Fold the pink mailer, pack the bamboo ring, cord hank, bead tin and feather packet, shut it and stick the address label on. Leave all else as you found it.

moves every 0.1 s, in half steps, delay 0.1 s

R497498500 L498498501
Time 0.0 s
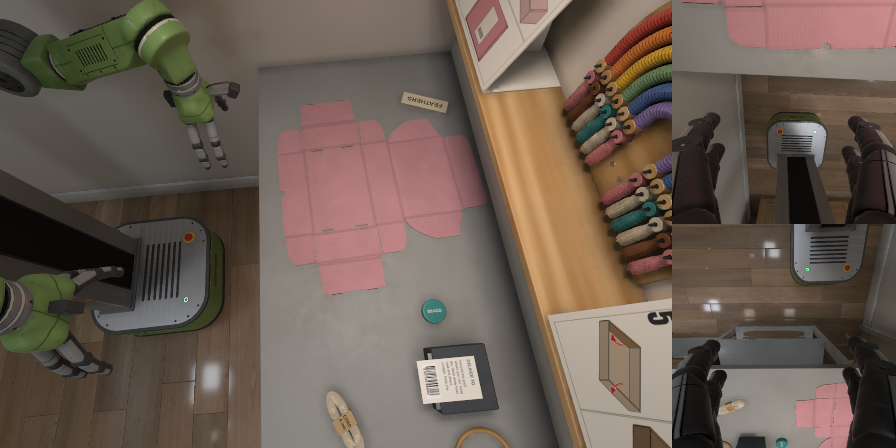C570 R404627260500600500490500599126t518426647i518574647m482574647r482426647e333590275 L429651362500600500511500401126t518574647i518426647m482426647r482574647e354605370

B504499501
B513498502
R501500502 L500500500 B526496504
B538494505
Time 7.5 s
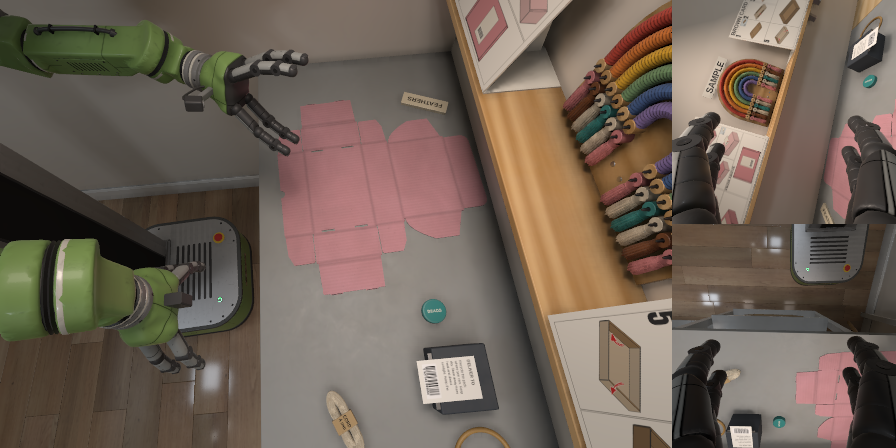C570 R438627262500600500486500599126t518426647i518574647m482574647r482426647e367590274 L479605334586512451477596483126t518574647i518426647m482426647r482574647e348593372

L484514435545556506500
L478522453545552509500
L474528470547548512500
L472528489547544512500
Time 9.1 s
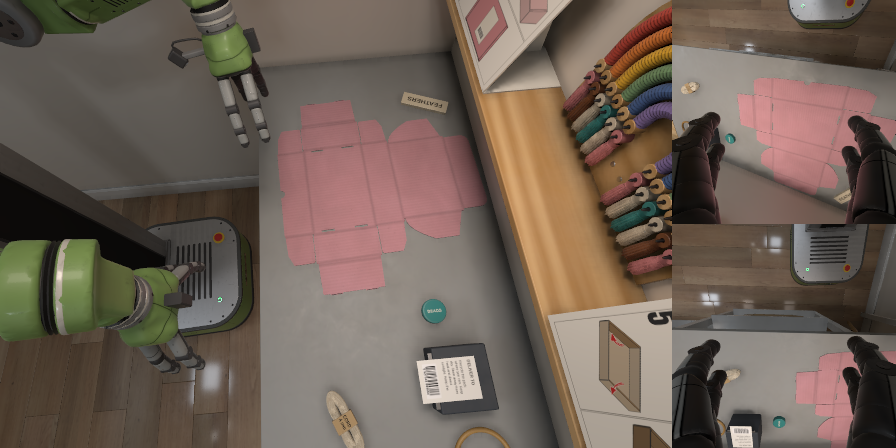C570 R438627262500600500486500599126t518426647i518574647m482574647r482426647e367590274 L459619354513596475485527595126t518574647i518426647m482426647r482574647e376579371

L490476556529504506500e514488498
L492474549525502505500
L492476543522502505500
L494478536520500502500
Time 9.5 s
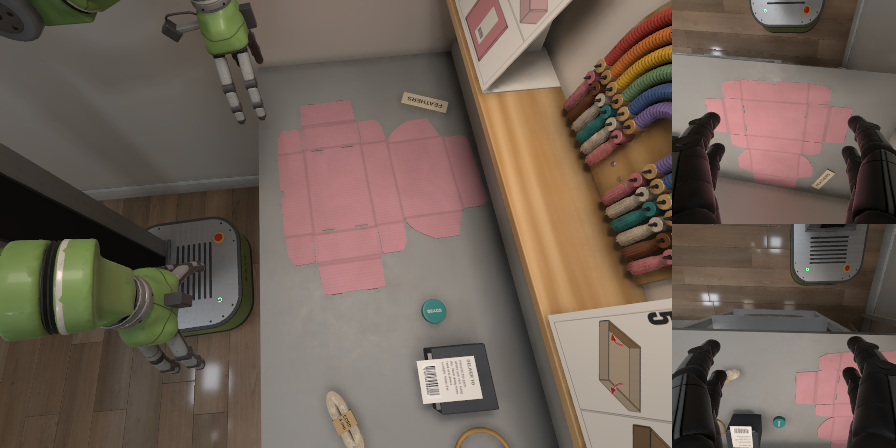C570 R438627262500600500486500599126t518426647i518574647m482574647r482426647e367590274 L457615365509599492487509599126t518574647i518426647m482426647r482574647e378577371

L495482528515500503500
L497486521511500501500
L496492514
L497494505503500500500
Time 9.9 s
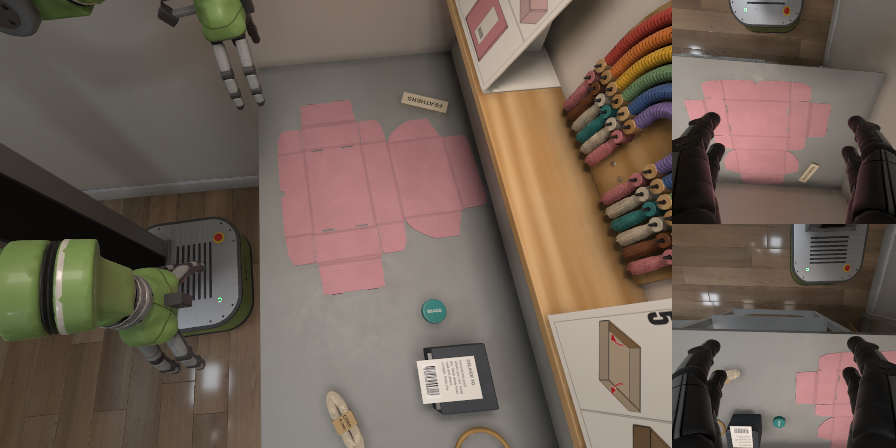C570 R438627262500600500486500599126t518426647i518574647m482574647r482426647e367590274 L456612370508600500486501599126t518574647i518426647m482426647r482574647e378575371

hold
hold
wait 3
L496498501
hold
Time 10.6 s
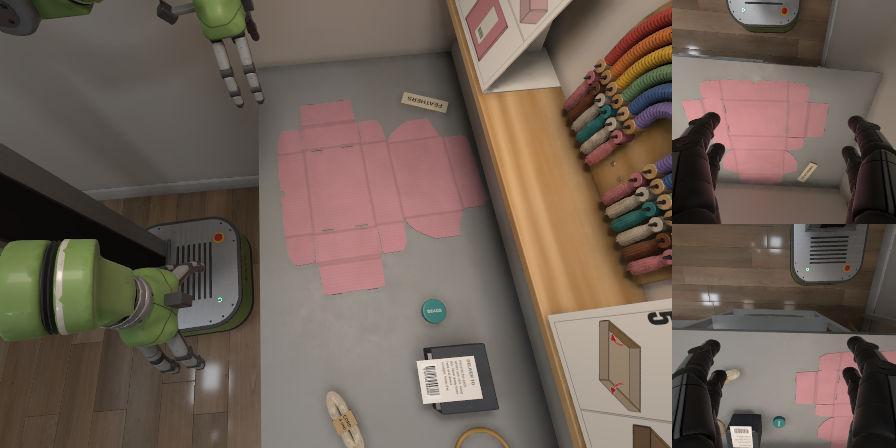C570 R438627262500600500486500599126t518426647i518574647m482574647r482426647e367590274 L456612370508600501486500599126t518574647i518426647m482426647r482574647e378575371

hold
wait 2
R500500500
R500502497496496501500
R502506496492494499500
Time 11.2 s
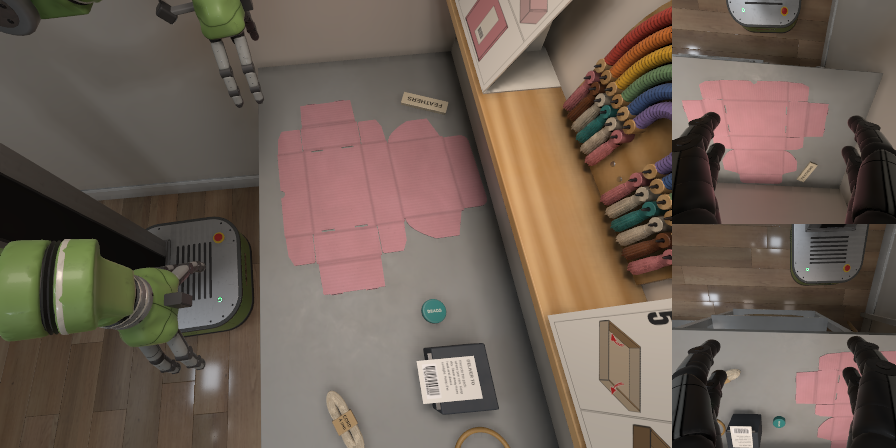C570 R439628262500600500486500599126t518426647i518574647m482574647r482426647e367590274 L456612370508600501486500599126t518574647i518426647m482426647r482574647e378575371

R506510495489490499500
R509512495484486500500
R513514491480482501500
R516516491477480498500
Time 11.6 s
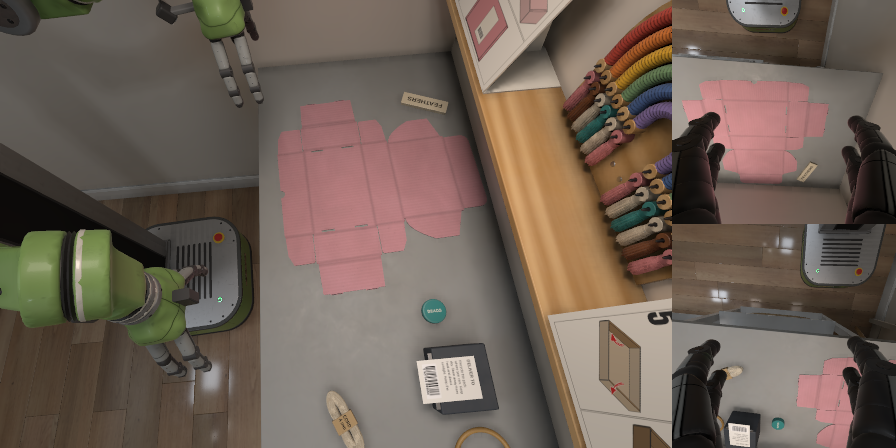C570 R440630260500600490478509597126t518426647i518574647m482574647r482426647e368592274 L456612370508600501486500599126t518574647i518426647m482426647r482574647e378575371

R522514492475474498500e503506500
R526512493470468496500e501506502
R533506495465460496500e501506502
R538500501462450496500
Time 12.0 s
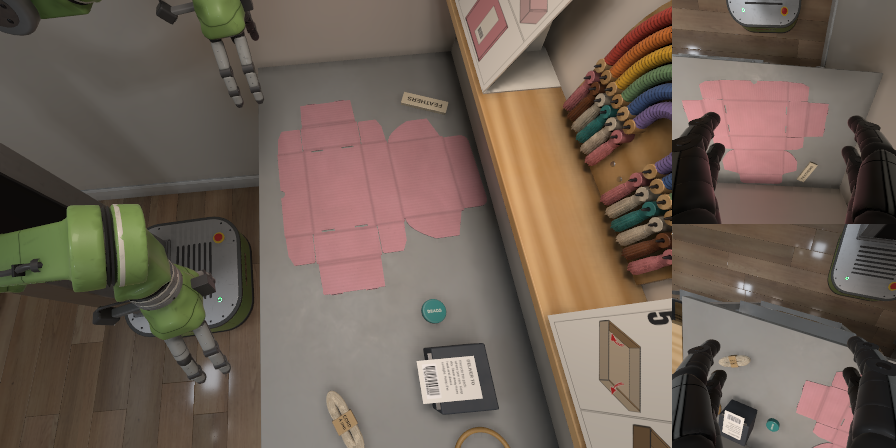C570 R446633258504596472459527587126t518426647i518574647m482574647r482426647e369593274 L456612370508600501486500599126t518574647i518426647m482426647r482574647e378575371

R543492508459440495500
R546486516453430498500
R549476526446418499500
R548466535442408503500
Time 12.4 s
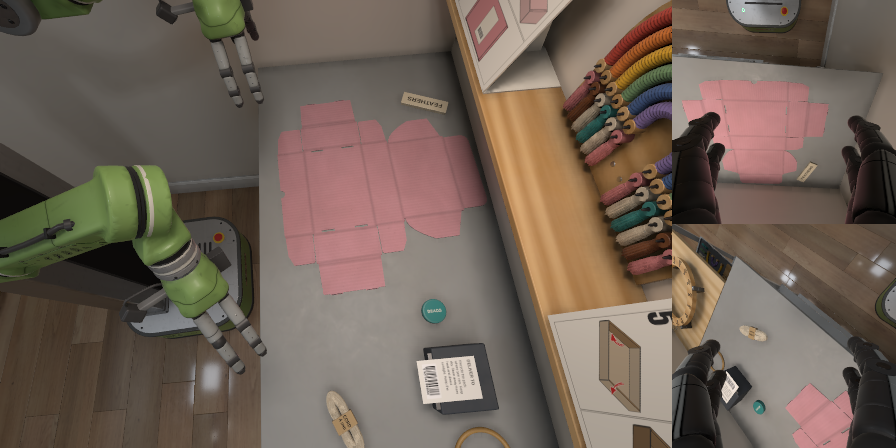C570 R456631259524583450428550549126t518426647i518574647m482574647r482426647e367595274 L456612370508600501486500599126t518574647i518426647m482426647r482574647e378575371

R548460543439404505500
R548460553433402508500
R546466560428404509500
R545472567426406508500
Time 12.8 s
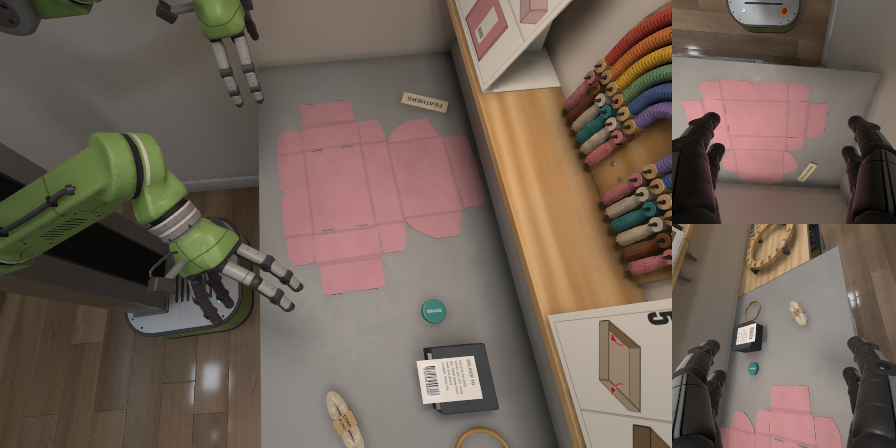C570 R468622269558560445419550469126t518426647i518574647m482574647r482426647e361596272 L456612370508600501486500599126t518574647i518426647m482426647r482574647e378575371

R541482575426408506500
R536494585425412504500
R526504591423414503500e476508481
R517510599423414500500e476512481 Le500500500
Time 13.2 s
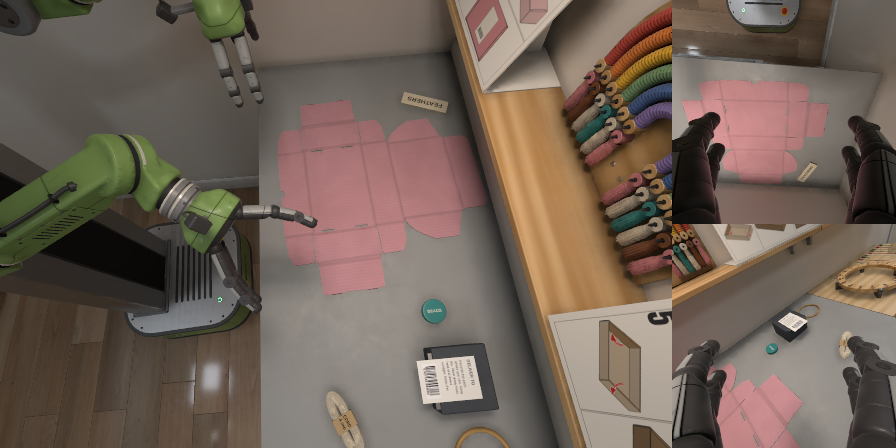C570 R477619286585539464457512410126t518426647i518574647m482574647r482426647e357597268 L456612370508600501486500599126t518574647i518426647m482426647r482574647e378575371

R503518605424416494500
R492520607427418489500
R481520603430422483500
R474516593438426477500
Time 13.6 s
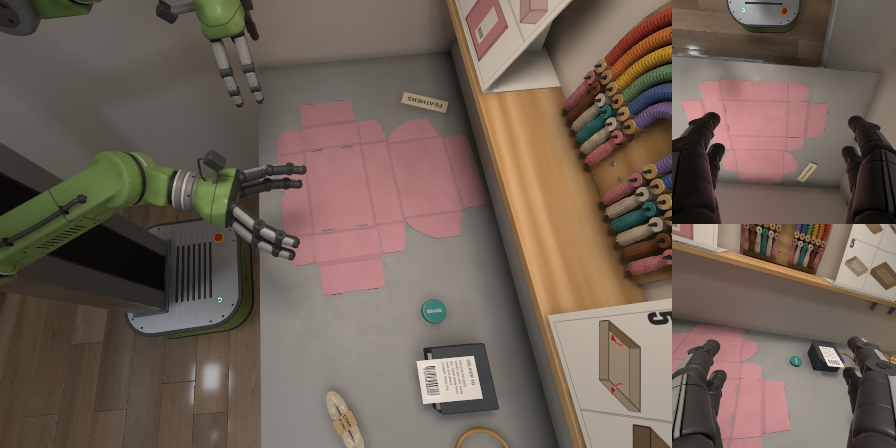C570 R478622309597525501512461409126t518426647i518574647m482574647r482426647e353598265 L456612370508600501486500599126t518574647i518426647m482426647r482574647e378575371

R473510576448434473500
R476500558460442471500
R484480543473450468500
R495458531485456468500e494506518
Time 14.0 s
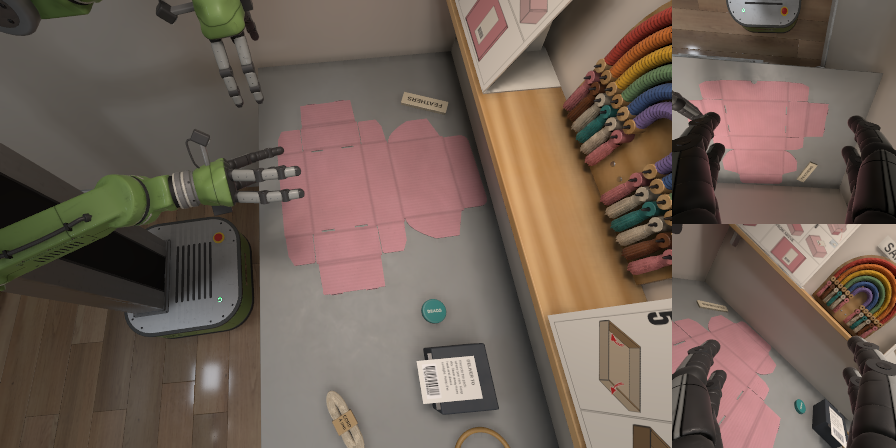C570 R474623325592513537535428439126t518426647i518574647m482574647r482426647e350599265 L456612370508600501486500599126t518574647i518426647m482426647r482574647e378575371

R502436524494460468500e508500525
R507420523498460470500e521494527 Le503506500
R505418527499456477500e531494526
R502420533494454484500
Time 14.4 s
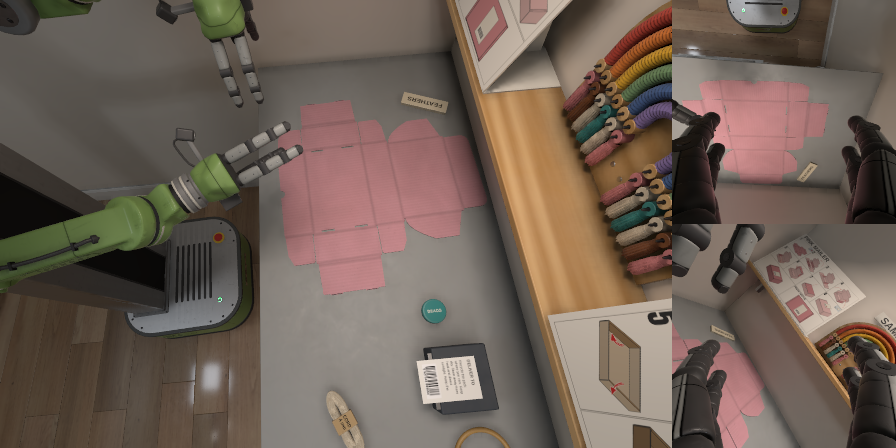C570 R474609331579497562534418453126t518426647i518574647m482574647r482426647e353598270 L456612370508600501486500599126t518574647i518426647m482426647r482574647e378576371

R495432534485454492500
R489452530477454498500
R485474523466458503500
R485496513456462504500
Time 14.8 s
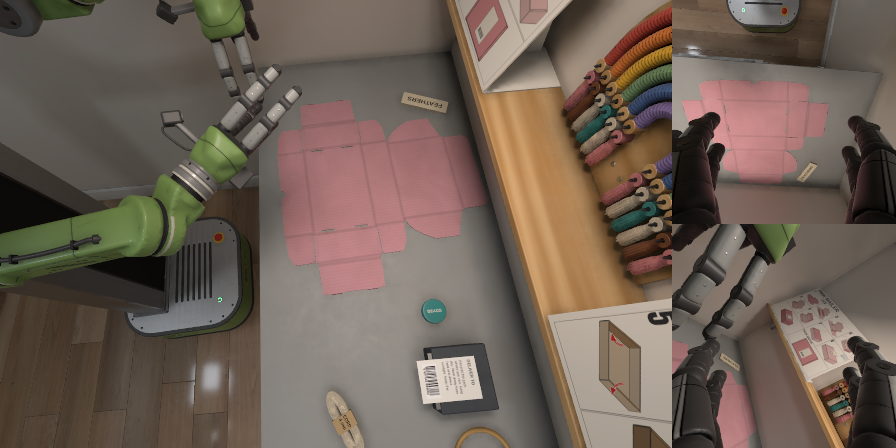C570 R472598339555503584542413475126t518426647i518574647m482574647r482426647e363594273 L456612370508600501486500599126t518574647i518426647m482426647r482574647e378575371

R484516503447464503500
R485530495442466503500
R484538485438468498500
R482544476435466495500
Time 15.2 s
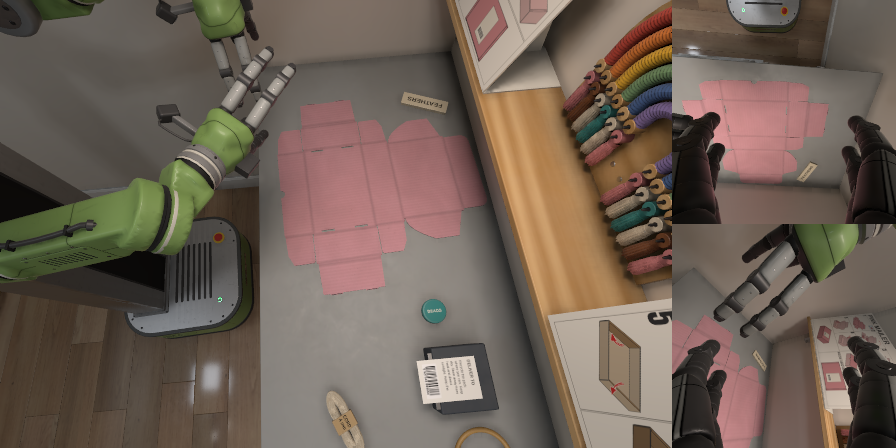C570 R468603340533537587544412520126t518426647i518574647m482574647r482426647e373590275 L456612370508600501486500599126t518574647i518426647m482426647r482574647e378575371

R483544467434466494500
R486538459435466492500
R489532454438466492500
R491524450441466493500
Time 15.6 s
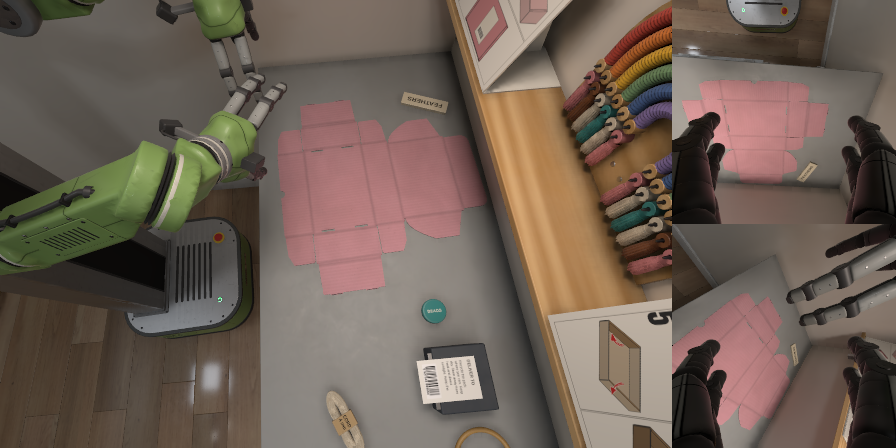C570 R465613332517571568529430566126t518426647i518574647m482574647r482426647e381585277 L456612370508600501486500599126t518574647i518426647m482426647r482574647e378575371

R494516447444468493500
R497506444447470493500
R498500446452472494500
R500494448456476495500
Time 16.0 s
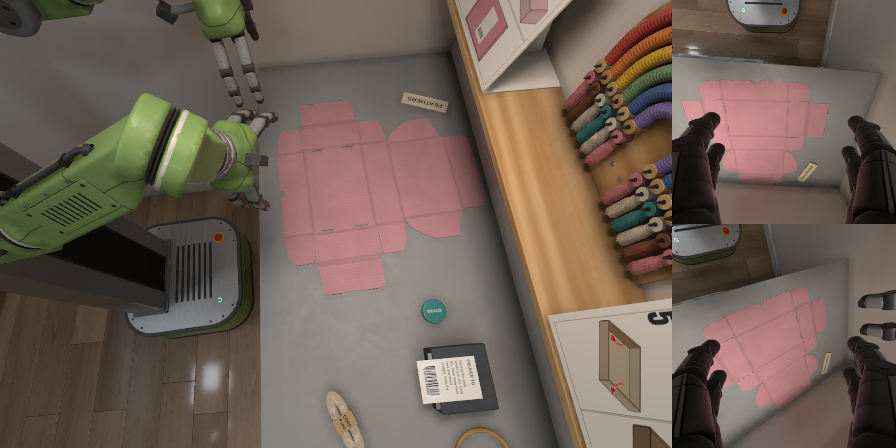C570 R464617320509592539508460591126t518426647i518574647m482574647r482426647e386581279 L456612370508600501486500599126t518574647i518426647m482426647r482574647e378575371

R501488452461478497500
R503484458466482497500
R503484463470484496500
R501486467475488498500
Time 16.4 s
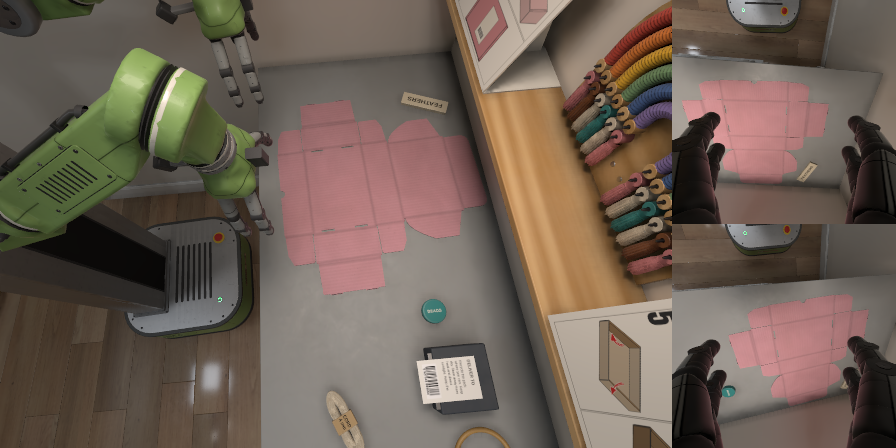C570 R465615309508598515494485599126t518426647i518574647m482574647r482426647e389578281 L456612370508600501486500599126t518574647i518426647m482426647r482574647e378575371

R501486473479490500500
R500488482484494500500
R501492489492496499500
R499496493496498498500
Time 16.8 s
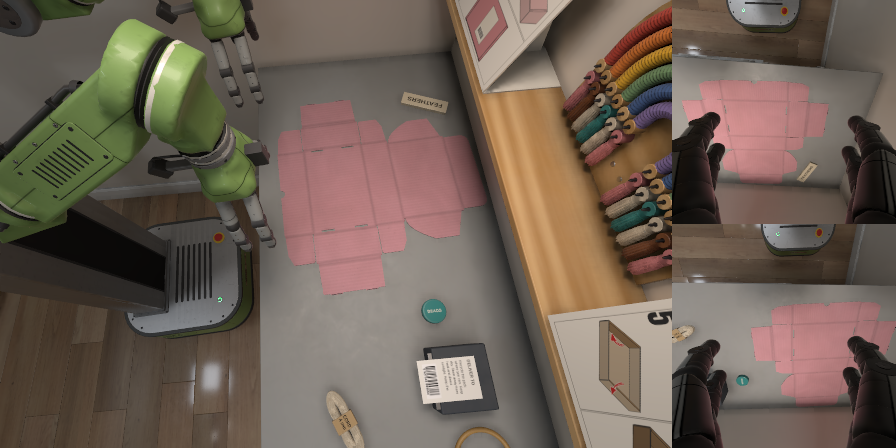C570 R465612304508600502487499599126t518426647i518574647m482574647r482426647e391576282 L456612370508600501486500599126t518574647i518426647m482426647r482574647e378575371

R497498497
hold
hold
hold
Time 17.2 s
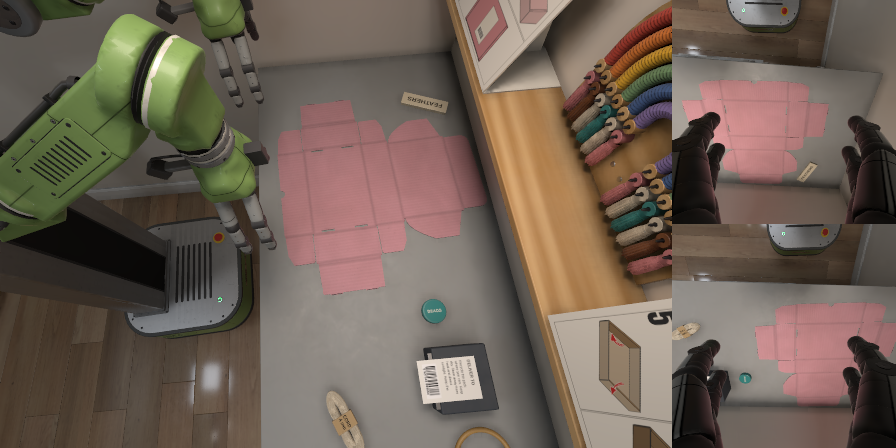C570 R465612303508600501486500599126t518426647i518574647m482574647r482426647e391576281 L456612370508600501486500599126t518574647i518426647m482426647r482574647e378575371

hold
hold
R497498500
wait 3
R497504500e503502500 L497504500e503506500
R497514500e503512500 L497514500e503516500
R497526500e503524500 L497526500e503528500
R497536500e501536502 L500536500e500536500
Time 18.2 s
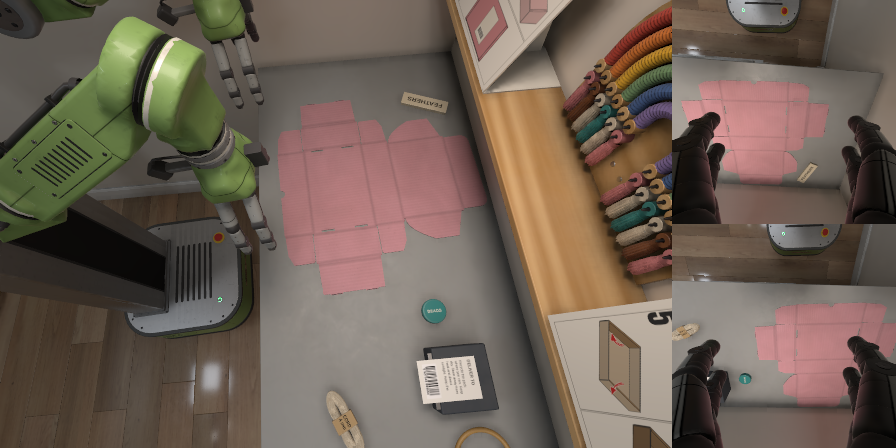C570 R465614303508600501486500599126t518426647i518574647m482574647r482426647e390579281 L456614370508600501486500599126t518574647i518426647m482426647r482574647e378579371

R497546500e500544500 L500546500e500542500
R497548500e501546502 L497548500e500546500
R497544500e503544500 L497546500e500546500
R497540500e503542500 L497540500e502544499
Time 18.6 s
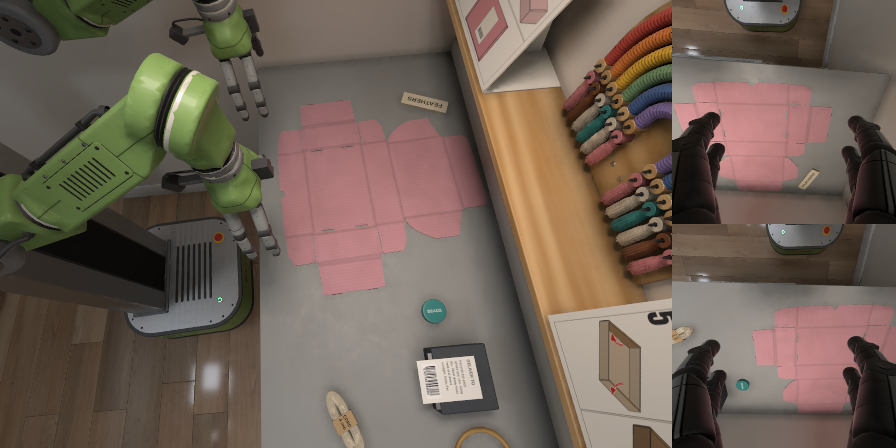C570 R465624303508600501486500599126t518426647i518574647m482574647r482426647e390588281 L456624370508600501486500599126t518574647i518426647m482426647r482574647e378588371

R497542500e503542500 L497540500e502544499
R499542498e503544500 L497542500e502544499
R499544498e503546500 L499544498e502544499
R499544498e503544500 L499544498e502544499
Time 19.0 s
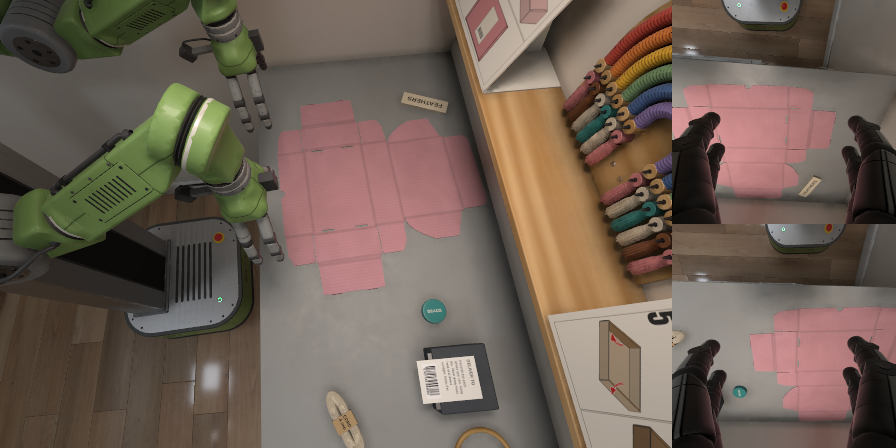C570 R465633303508600501486500599126t518426647i518574647m482574647r482426647e390597281 L456633370508600501486500599126t518574647i518426647m482426647r482574647e378597371

R497542500e503542500 L498540501e502544499
R497540500e503542500 L498540501e500544500
R497540500e503544500 L497542500e500544500
R497542500e503544500 L497542500e502544499
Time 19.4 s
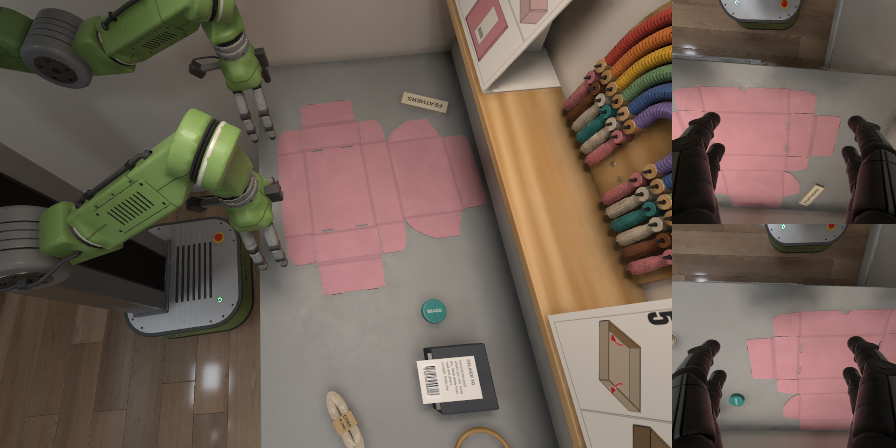C570 R465642303508600501486500599126t518426647i518574647m482574647r482426647e390606281 L456642370508600501486500599126t518574647i518426647m482426647r482574647e378606371

R498544501e503544500 L497542500e502544499
R498544501e503542500 L499542498e502544499
R497540500e503542500 L499542498e502542499
R499538498e503540500 L499540498e502540499
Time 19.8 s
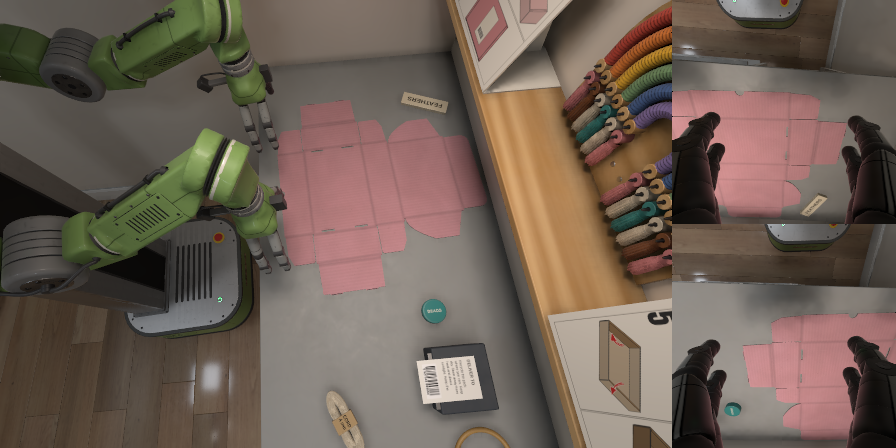C570 R465651303508600501486500599126t518426647i518574647m482574647r482426647e390615281 L456651370508600501486500599126t518574647i518426647m482426647r482574647e378615371

R499538498e503540500 L497540500e500540500
R497536500e503538500 L497534500e502538499
R497526500e504532502 L498524501e506532500
R497512500e504518502 L498512501e506520500
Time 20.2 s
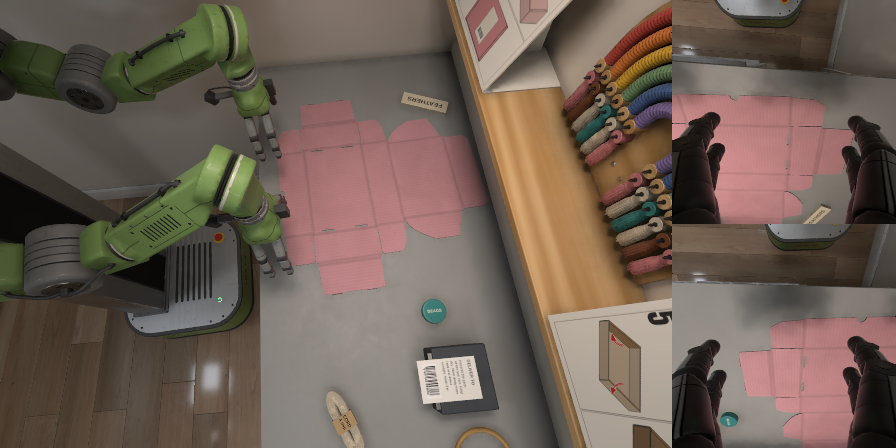C570 R465659303508600501487500599126t518426647i518574647m482574647r482426647e390623281 L456659370508600501486500599126t518574647i518426647m482426647r482574647e378623371

Le503508497
hold
hold
hold
R503502500 L501502502i500501500m500501500r500499500
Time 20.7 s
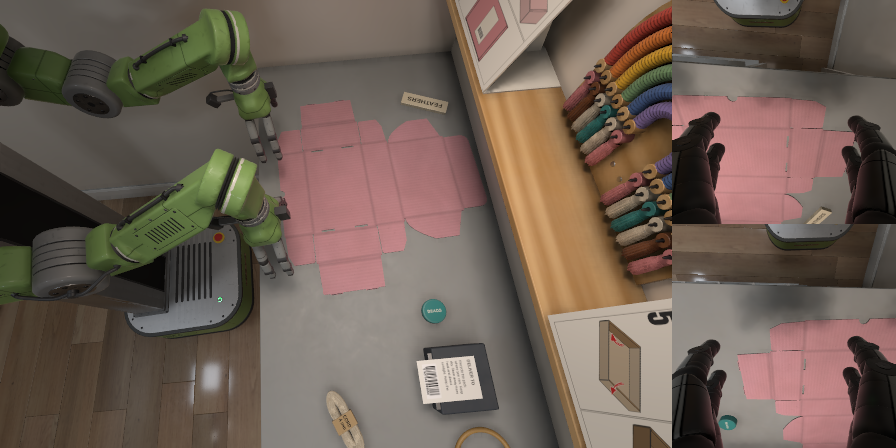C570 R465660303509600501486500599126t518426647i518574647m482574647r482426647e390624281 L456660370508600501486500599126t518574647i518426647m482426647r482574647e378624371

R524510498500500497500t500506500i500494500m500494500r500506500 L519508513500500497500t500494500i500506500m500506500r500494500
R549522492500500494500t500512500i500488500m500488500r500512500 L538518528502500493500t500488500i500512500m500512500r500488500
R576534487501500489500t500511500i500489500m500489500r500511500 L558528543502500490500t500488500i500512500m500512500r500489500
R595542487501500486500t500509500i500489500m500489500r500511500 L571536552501500489500t500491500i500511500m500511500r500489500
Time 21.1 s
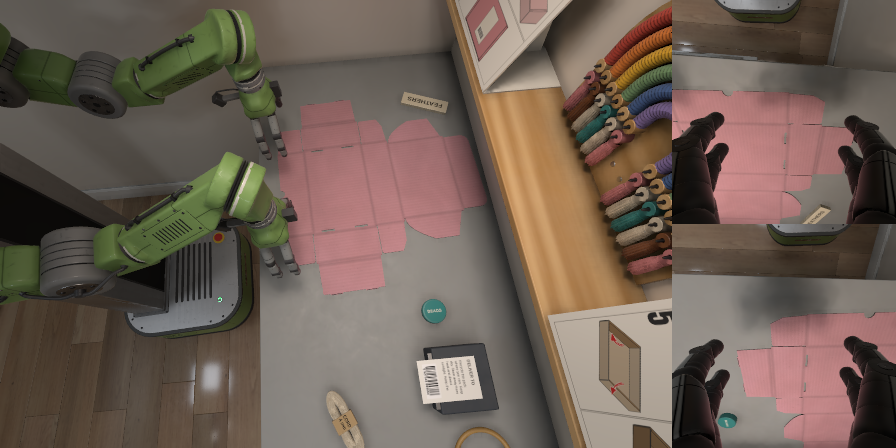C570 R472663302511599502486500599114t518435647i518565647m482565647r482435647e397626282 L461662374511599502486500599114t518565647i518435647m482435647r482565647e383626373

R603544485503500485500t500506500i500489500m500489500r500511500 L579538556502500487500t500494500i500511500m500511500r500489500
R602544484503500485500t500505500i500489500m500489500r500511500 L578536557503500485500t500495500i500511500m500511500r500489500
R602542484501500483500t500505500i500489500m500489500r500511500 L576536558503500485500t500495500i500511500m500511500r500489500
R600542485501500483500t500507499i500489498m500489498r500511498 L575536557503500485500t500493500i500511498m500511498r500489498
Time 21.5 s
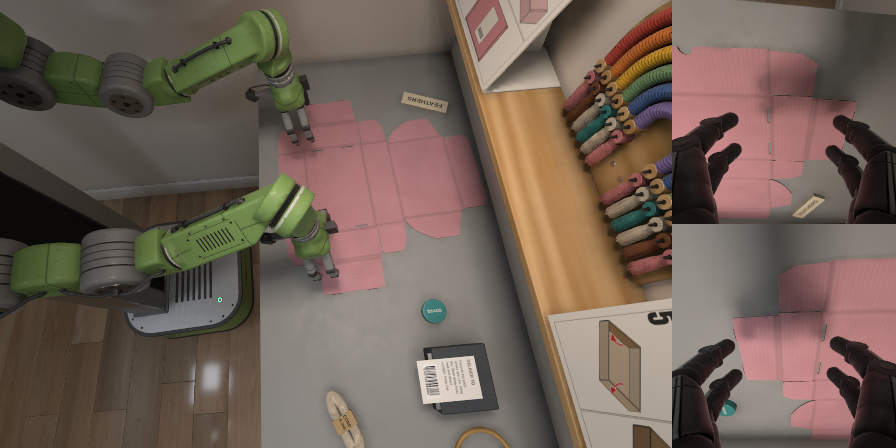C570 R494672300519598503486500599093t518443647i518552647m482552647r482448647e410629283 L478670386518598502486500599093t518557647i518448647m482448647r482552647e394629377

R602542484501500483500t500508500i500489494m500489494r500511494 L578536557503500485500t500492499i500511493m500511493r500489493
R602544484503500482500t500508500i500488489m500488489r500512489 L578536557503500485500t500492499i500512488m500512488r500488488
R602544484502500480500t500509498i500487486m500487486r500513486 L578536557503500485500t500491498i500512486m500512486r500488486
R598542485500500482500t500509494i500489489m500489489r500511489 L578538557503500485500t500491494i500511490m500511490r500489490
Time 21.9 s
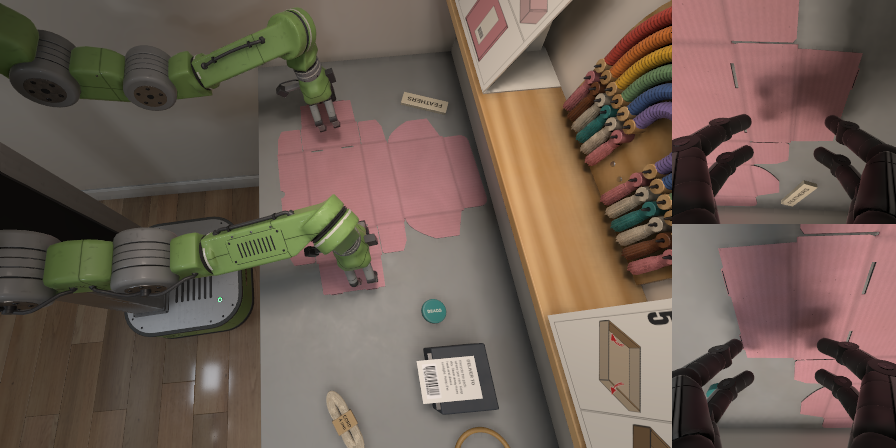C570 R515682297528596504486499599068t518452647i518537639m482537639r482463639e423626282 L495678398526596503487500599068t518547646i518463638m482463638r482537638e404628382

R576532487501500486500t500509491i500490494m500490494r500510494 L578536557503500485500t500491491i500511495m500511495r500489495
R550520491501500489500t500509488i500491498m500491498r500509498 L574534555504500486500t500490488i500510498m500510498r500490498
R525510495t500511489i500494499m500494499r500506499 L556526544502500487500t500489489i500506499m500506499r500494499
Rt500510493i500495500m500495500r500505500 L538516528502500490500t500491494i500505500m500505500r500495500
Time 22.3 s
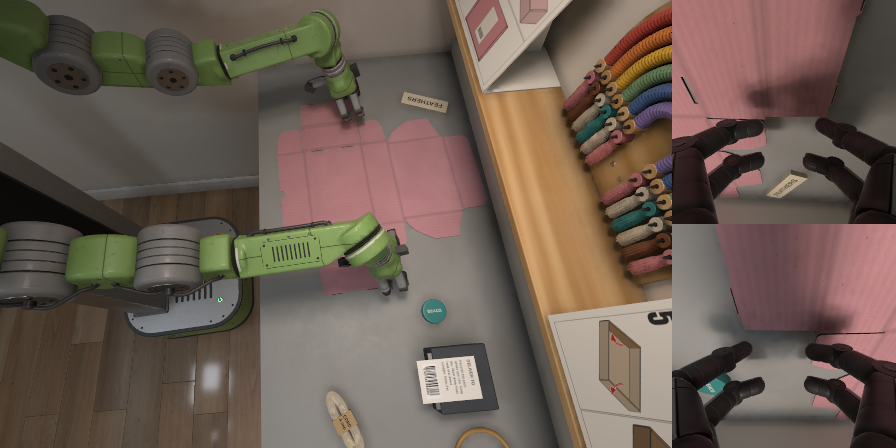C570 R530688295536593505486500599043t518465636i518525631m482525631r482475631e431621282 L511686409534594504487500599042t518534635i518476631m482476631r482524631e415622388

Rt500508497i500495500m500495500r500505500 L517506514t500493497i500504500m500504500r500496500
Rt500508499 Lt500494499
Lt500495500
Rt500504500 Lt500496500
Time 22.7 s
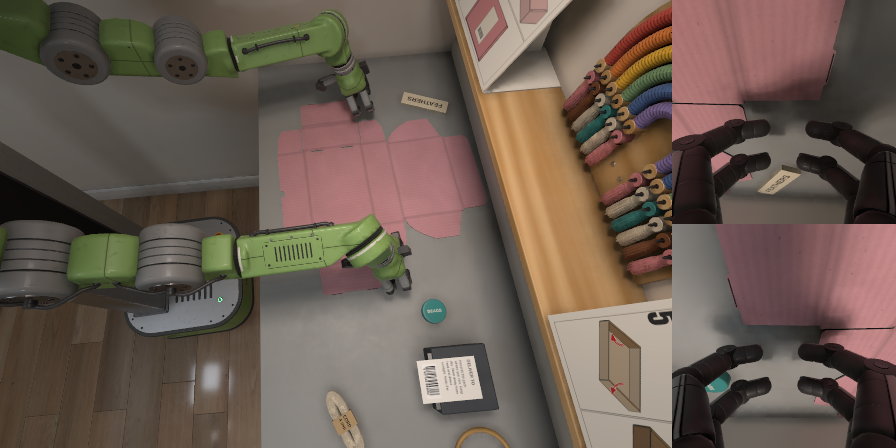C570 R531688294537593505486500599027t518476631i518520631m482520631r482480631e431622282 L515688412537593505487500599028t518525630i518480631m482480631r482520631e417621389

Rt500503500 Lt500497499i500504498m500504498r500496498
Rt500499499i500498499m500498499r500502499 Lt500498500i500501500m500501500r500499500
R497504500t500501500i500500499m500501500r500499500 L496506498t500498499i500502499m500502499r500498499
R497514500t500502500i500501500m500501500r500499500 L494516500t500495499i500505498m500505498r500494498
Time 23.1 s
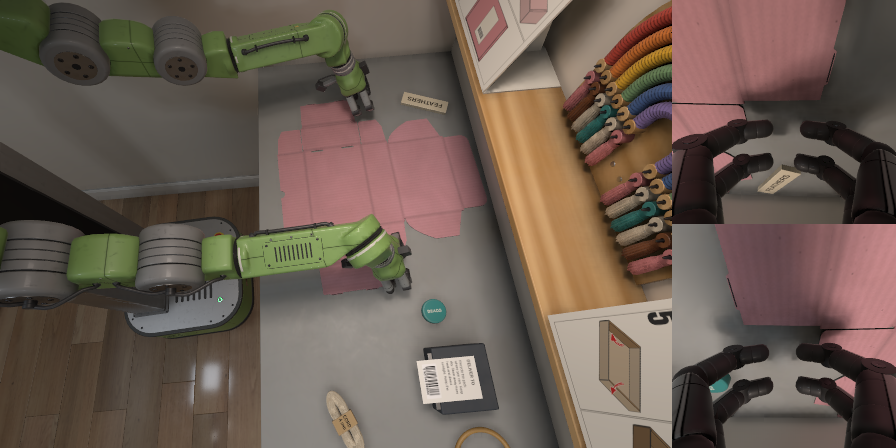C570 R531688294537593505486500599023t518479630i518518630m482518630r482482630e431622282 L515688412537593505487500599023t518521630i518483630m482483630r482518630e417621389

R497524500i500501500m500501500r500499500 L496526498t500498501i500498501m500498501r500501501
R497526500 L497528500t500499501
R495520497 L495522497t500501501i500496502m500496502
R486508493 L484512493
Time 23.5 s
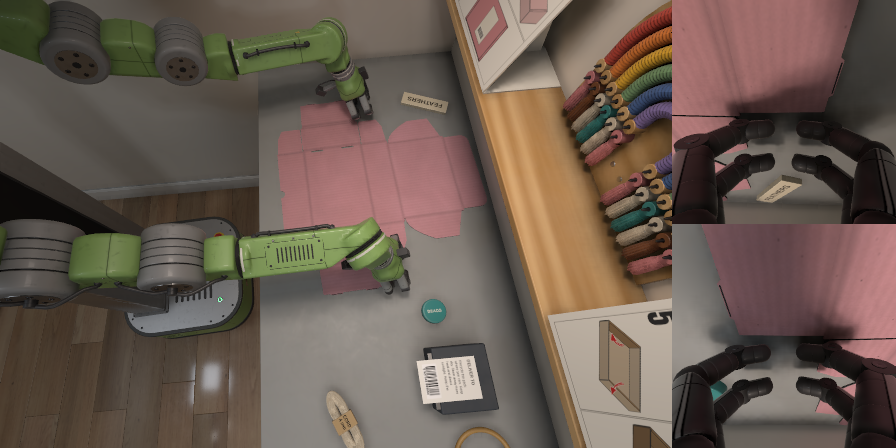C570 R531693295537593505486500599021t518481630i518519630m482519630r482481630e432622282 L515693412537593505487500599020t518518630i518482630m482482630r482518630e418621389

R474504488i500500501 L471508488
R463504484t500499501 L462506483
R460504481 L459506480t500501501
R460504481 L459508480i500498502
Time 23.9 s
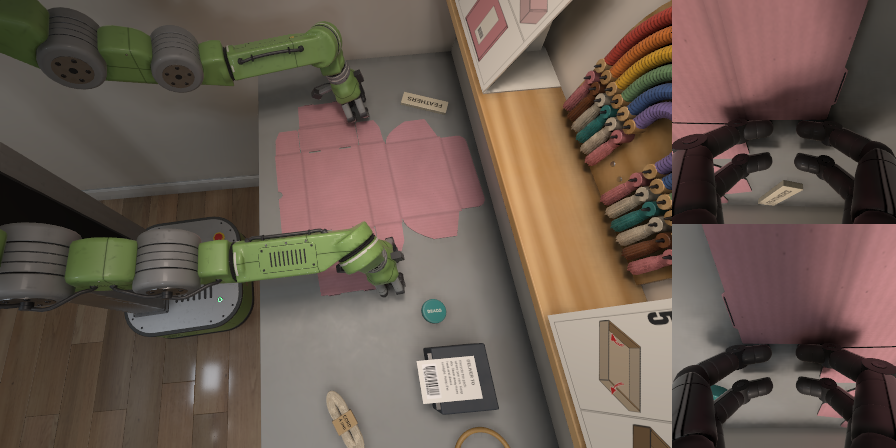C570 R526693292537593505486500599020t518482630i518518630m482519630r482481630e425628280 L510693410537593505487500599020t518518630i518482630m482481631r482518631e411628387

R460504481t500499501 L460508481
R460504481 L459508483t500501502i500497502
R460504481i500501501 L457508481
R460504481t500499501i500501502 L457508481
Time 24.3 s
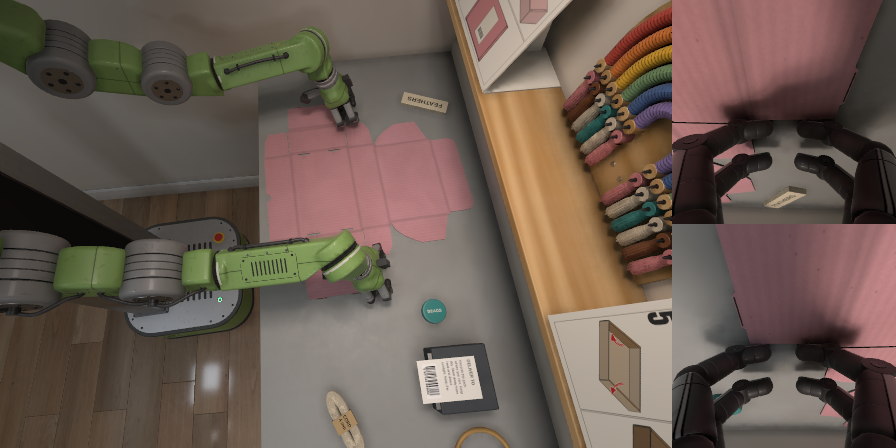C570 R519693289537593505486500599021t518481630i518518630m482519630r482481630e417633279 L503693406538593505486500599021t518519630i518482630m482481631r482518631e403633384

R460504481 L459508480i500497502
R460504481 L459508480t500502501
R463506484i500501501 L463508482
R472506489 L471510488
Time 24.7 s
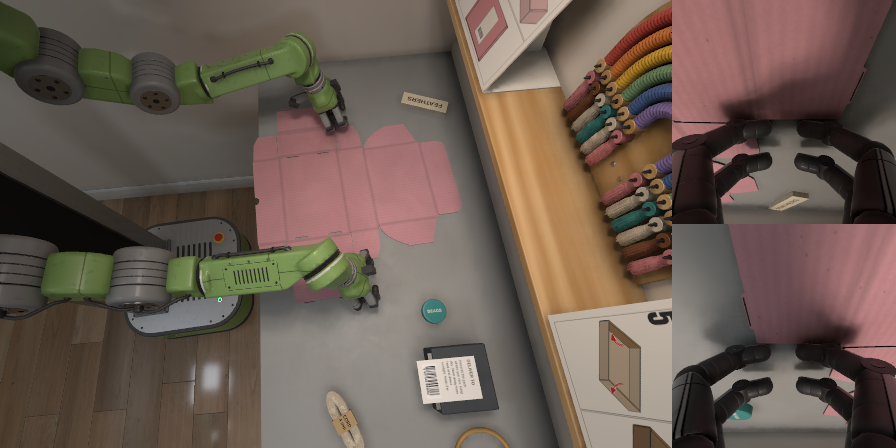C570 R511693285537593505486500599021t518481631i518519631m482519630r482481630e410637277 L496693403537593505487500599022t518519631i518481630m482481631r482518631e396637382

R484494493500500503500t500497500i500504501m500501500r500499500 L481496493t500507502i500491502m500494500r500506500
R492472497498500507500 L489474496t500514502i500484501m500489500r500512500
R489452512499500511500t500498500e516488507 L491446489504508499500t500518500i500480500m500488500r500513500
R475446535497500515500t500501499i500500499e516482515 L482428479510520499500t500508499i500490499r500509500e496500495
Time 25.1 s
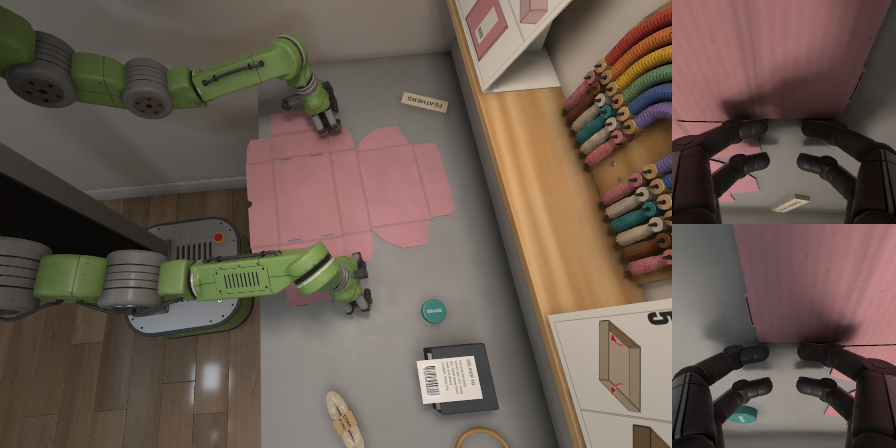C570 R509690284534594504487501599027t518478631i518521632m482520630r482480630e410636277 L493689401537593505487500599042t518529633i518471632m482474631r482526631e393637381

R456460556497500518500t500501500i500499499e509490513 L463440460514534501500t500500499i500499499e473506484
R449474570497500518500t500501500 L448468442520542502500t500496499i500504499
R445488577497500518500 L436498428523548502500
R445494577498500520500 L435508424523550502500
